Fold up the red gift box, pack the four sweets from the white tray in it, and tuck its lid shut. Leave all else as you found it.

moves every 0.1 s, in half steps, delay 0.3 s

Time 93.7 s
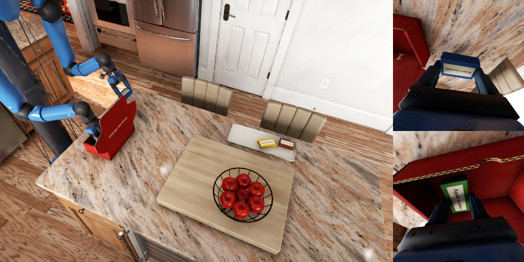C549 R384780463531594488537500593049e287733473 L400752539539591483539500592078e310735574

hold
hold
hold
hold
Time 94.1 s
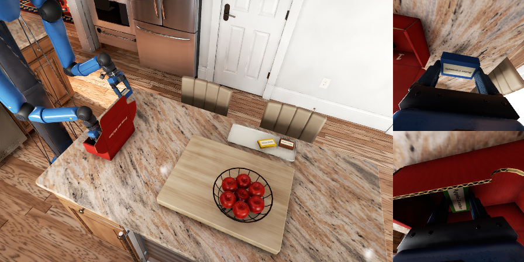C549 R384784463531594488537500593063e286733473 L400752540539591483539500592078e310735574

R500496500 L500500498
R500480500 L498502484500500502500
R498458500 L496504464
R494430503 L493510442502498504500
R486412500500500500504 L490514421503498506500
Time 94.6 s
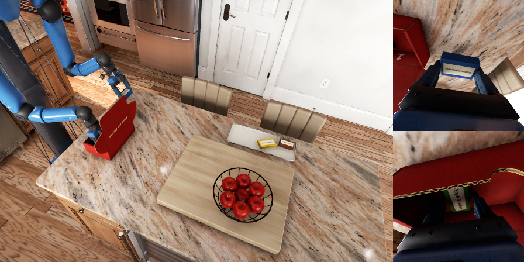C549 R384781463531594488537500593063e286733473 L400753537538591484539500592078e311735574

R467412478500500498500 L488518399503498508500
R446424452498500496510 L486520387503498510500
R426444424497502494500 L481518381503498508500
R414462408497504492505 L477516382501498506500
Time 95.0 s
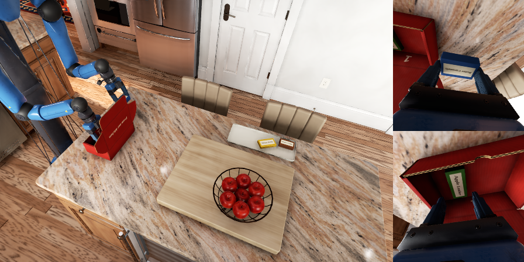C549 R380765462532594488537500593067e285733473 L398756521535593486538500593078e317734570

R416472410497504492500 L477512394
R428476422497502492500 L479508414
R447482442495502495500 L484506437
R465488462 L491506461
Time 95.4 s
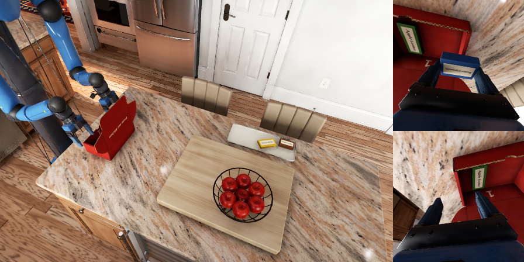C549 R363755444537592486538499592078e272735474 L394760496531594488536500593078e326733559

R484494482 L496502480
R495498495500500500503
hold
hold
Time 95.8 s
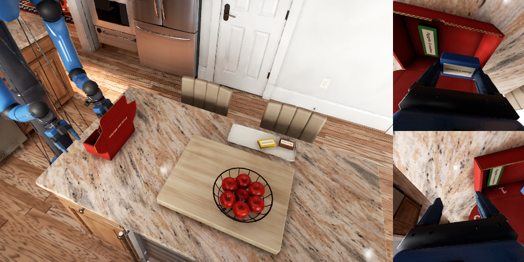C549 R355752434539591484539500592078e268735476 L391761486531594488536500593078e328731554

hold
R500500500500502500503
hold
hold
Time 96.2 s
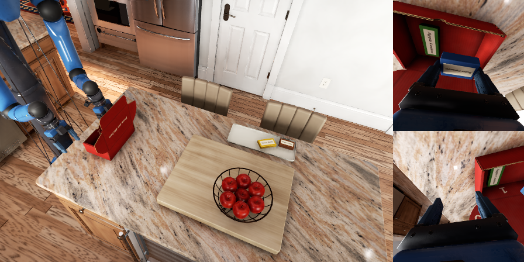C549 R355752434539591484539500592081e268735476 L391761486531594488536500593078e328731554

L502518500
R500498500 L504538498
L503558496
L503570496
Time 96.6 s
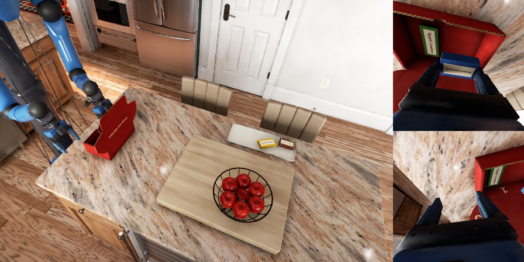C549 R355752434539591484540500592081e268735476 L391763486531594488536500593078e328731554

L503566496
L504554498500500500500
L502542500
L500532500500500500511
